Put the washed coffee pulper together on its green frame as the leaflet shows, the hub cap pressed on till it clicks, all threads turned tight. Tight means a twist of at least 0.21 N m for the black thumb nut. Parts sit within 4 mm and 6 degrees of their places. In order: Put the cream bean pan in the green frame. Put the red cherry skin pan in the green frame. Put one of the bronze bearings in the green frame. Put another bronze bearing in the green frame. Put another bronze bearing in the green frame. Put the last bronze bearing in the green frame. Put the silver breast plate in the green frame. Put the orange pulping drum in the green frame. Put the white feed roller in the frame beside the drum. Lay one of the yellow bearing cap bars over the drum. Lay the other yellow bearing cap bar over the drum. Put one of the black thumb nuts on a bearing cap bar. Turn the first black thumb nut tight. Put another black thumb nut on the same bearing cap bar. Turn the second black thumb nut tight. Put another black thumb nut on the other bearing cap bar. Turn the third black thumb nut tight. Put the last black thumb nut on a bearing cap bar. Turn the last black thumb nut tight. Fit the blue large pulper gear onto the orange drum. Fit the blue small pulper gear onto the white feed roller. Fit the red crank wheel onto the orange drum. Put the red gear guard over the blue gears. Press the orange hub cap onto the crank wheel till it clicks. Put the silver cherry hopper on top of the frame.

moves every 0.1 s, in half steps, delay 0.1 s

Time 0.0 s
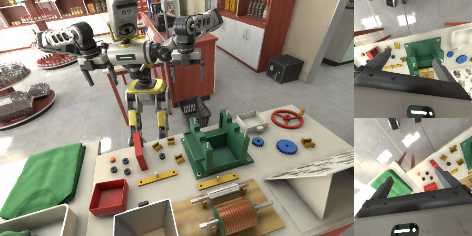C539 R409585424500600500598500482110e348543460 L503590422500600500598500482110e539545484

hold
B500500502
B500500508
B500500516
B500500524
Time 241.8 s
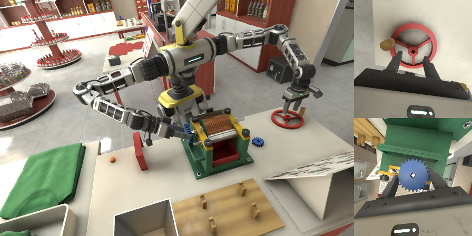C539 R499627379589546503477539589076e390588416 L631651427500600500405500470054e627575496

R511500502
R509500503
R509500503
R511498502
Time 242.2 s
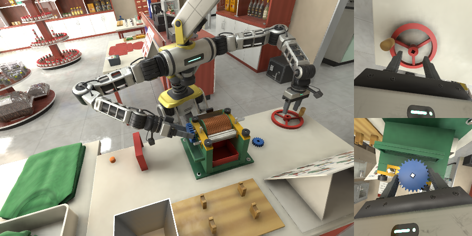C539 R501627379589546502477539589076e391587414 L631651427500600500405500470054e627575496

R511498502
R509500503
hold
R504500502502500499500
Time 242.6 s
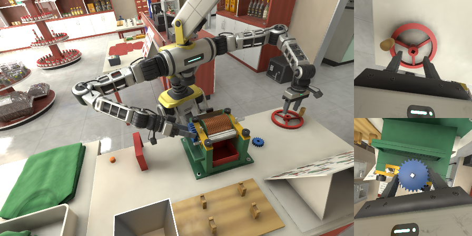C539 R503627380589546502477539589076e392586412 L631651427500600500405500470054e627575496

hold
hold
R500500500
hold
hold
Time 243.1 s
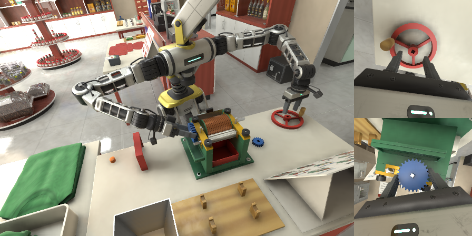C539 R503627380589545503478539589076e392586412 L631651427500600500405500470054e627575496

hold
R500500500500500500510
hold
hold
hold
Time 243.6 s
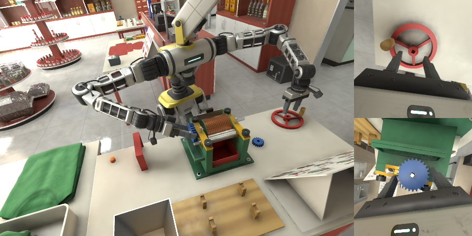C539 R503627380589545503478539589086e392586412 L631651427500600500405500470054e627575496

hold
R486494500
R470488498
R471474495
R481458496
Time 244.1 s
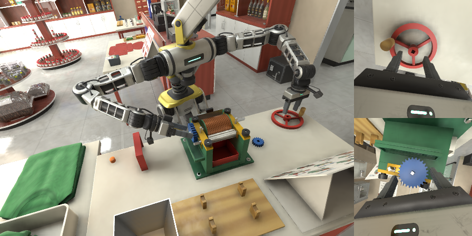C539 R498624379589545503478539589086e390588417 L631651427500600500405500470054e627575496

R492434498
R501414502
R517416503499498506500
R534432504496494512500
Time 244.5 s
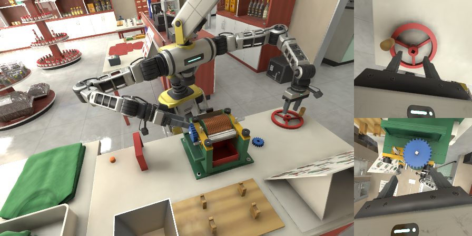C539 R498608379588547503476539589086e390587417 L631651427500600500405500470054e627575496

R558454508494490520500
R579474511493488526500
R590492513491488530500e583440393 L500500500
R591504515490488533500e598432401
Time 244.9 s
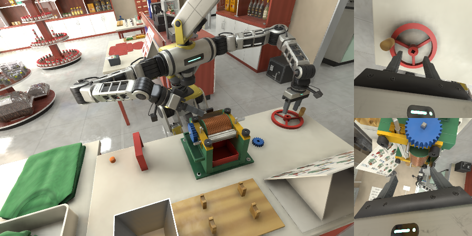C539 R512601381579561507464538585086e398580403 L631651427500600500405500470054e627575496

R588510514490486533500e613426414
R588514514490486533500
R590514513490486533500
R590512513490486533500
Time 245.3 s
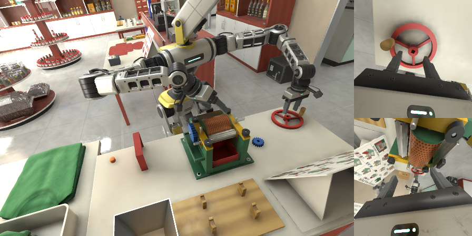C539 R531604384560579509446533578086e422565383 L631651427500600500405500470054e627574496

R590512513490486533500
R588512514490486533500
R588510514490486533500
R589510511490486533500
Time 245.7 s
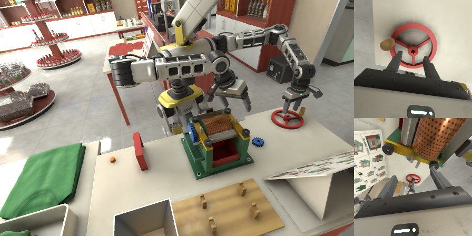C539 R551606387537593508431522569086e454554377 L631651427500600500405500470054e627574496

R589516511489486531500
R587524513491488530500
R579542511493488529500
R570562509492488524500
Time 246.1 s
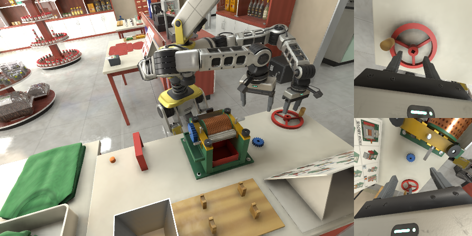C539 R572612390510599504420506559086e494555387 L631651427500600500405500470054e627574496

R551582505492492517500
R531596504495496510500
R513606498498498504500
R506608498
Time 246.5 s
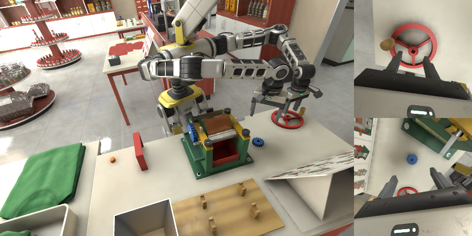C539 R580632391500600501417499556086e508567394 L631651427500600500405500470054e627574496

R502604499
R500598500
R500578500
R500552500
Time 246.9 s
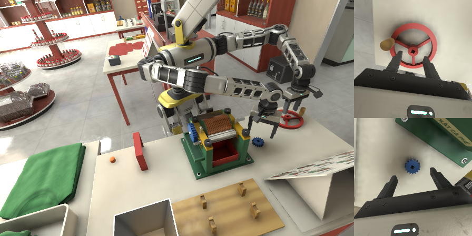C539 R580653391500600501417500556086e511578394 L631651427500600500405500470054e627574496

R500526500
R500510500498500501500
hold
hold
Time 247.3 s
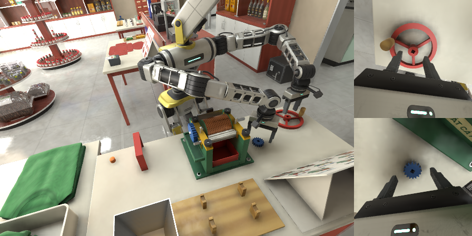C539 R580657391500600500417500556086e511580394 L631651427500600500405500470054e627574496

R499516498500500500482
R498534497
R499538498
R502528499
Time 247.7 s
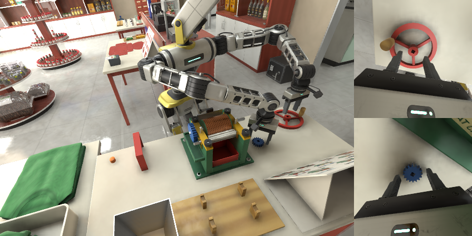C539 R580661390500600500417500556068e511583394 L631651427500600500405500470054e627574496

R500516500
hold
hold
hold
R502498499500500500460
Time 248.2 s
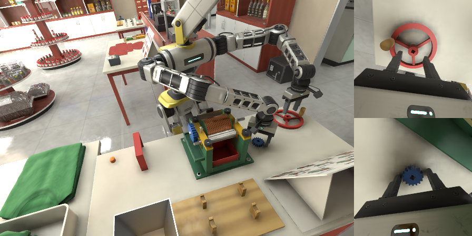C539 R580664391500600500417500556068e512585395 L631651427500600500405500470054e627574496

R500498500502500499460
R500500500502500499460
R500500500500500500490
R500490500500500500490 L500508500
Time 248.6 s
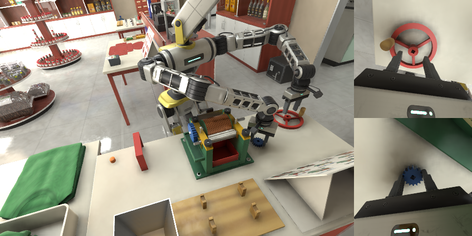C539 R580664390500600501417500556046e512585395 L631651427500600500405500470054e627574496

R500470500500500500490 L500524500
R500442500 L500536500
R500418500 L500540500
R500404500 L500536500
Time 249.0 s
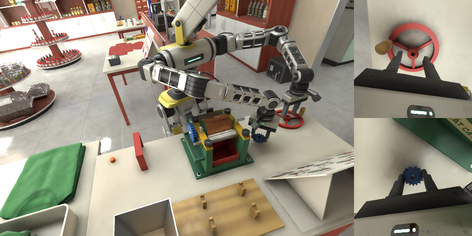C539 R580655390500600500417500556046e511581394 L631657427500600500405500470054e627576495

R500398500 L500528500
R500396500 L500518500
R498396501
R497396499
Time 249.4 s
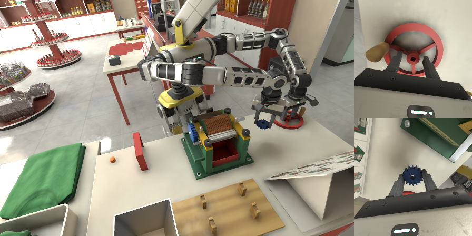C539 R580632390500600500417500556046e508569393 L631662427500600500405500470054e627579493

R496396498500498500500e493446514
R492400495499498496500 L500500500
R483406492498496489500
R469422485497494481500
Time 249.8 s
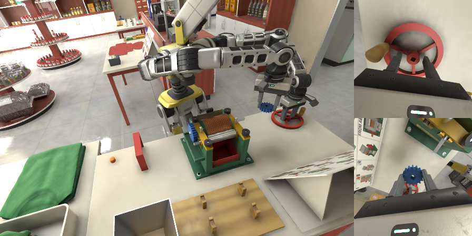C539 R578607389504600499416504554046e503554394 L631662427500600500405500470054e627579493

R456446481497492473500
R449470481498490471500
R446488480498488468500
R445498478498488468500
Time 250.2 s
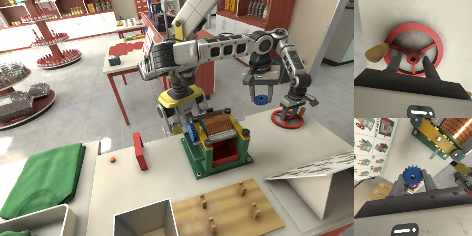C539 R567600385527596498415524548046e480549384 L631662427500600500405500470054e627579493

R443502478497488466500
R444504479497488466500
R444504479497488466500
R444502479498488468500
